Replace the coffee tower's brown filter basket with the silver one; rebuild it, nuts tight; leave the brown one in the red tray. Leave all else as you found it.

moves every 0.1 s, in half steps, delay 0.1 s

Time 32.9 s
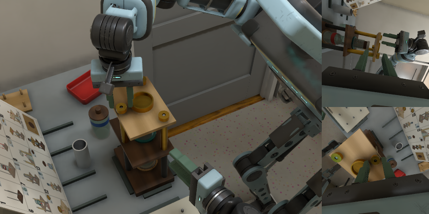C549 R477691420500600500401500515033e503652491 L507699390437500578500400500036e611716319

R500510500500618500500e506488502
R501516498500616500500e507488504
R500516500500616500500e505490504
R500510500498616499500e505490504
R500506500498616499500e508486503
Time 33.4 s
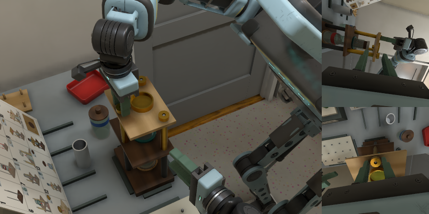C549 R477695420500600501459499591033e505649492 L507698390437500578500400500036e611716319

R500502500500608500486
R500500500500568500500
hold
hold
R500500500500492500500
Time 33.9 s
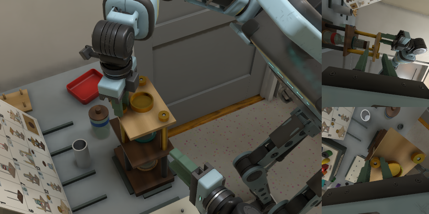C549 R477695420500600500532500595026e506647492 L507699390437500578500400500036e611716319

R500500500500450500500
R500500500500406500490e493512502
R500500500500388500500
R500500500500384500500e492514499
R500500500500384500500
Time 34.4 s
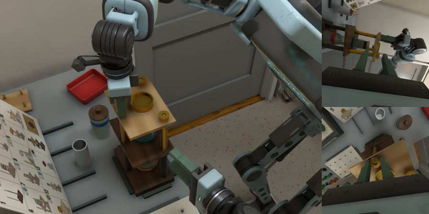C549 R477695420500600500474500597026e504649492 L507699390437500578500400500036e611716319

R500500500500382500500e492514499
R500500500500382500500
R500500500500384500500e494514500
R500500500500384500500
R500502500500384500500e494512498
